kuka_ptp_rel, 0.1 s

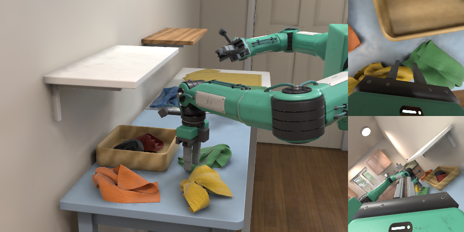R joints 83 67 -86 126 22 19 97, 509 -105 1095, 25 96 13, 84 -15 -52, 8. L joints 86 59 -94 109 85 -84 31, 547 315 830, 1 0 -100, -34 -94 -1, 37. Torso joints 536. Base. Camera 376 1408 1328, 19 -93 -31, -98 -21 1

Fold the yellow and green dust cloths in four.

R: GRIP(9.0)
L: PTP_REL {A1 -0.30, A2 -0.08, A3 -0.09, A4 -0.21, A5 -0.25, A6 0.29, A7 -0.09}
L: GRIP(35.3)
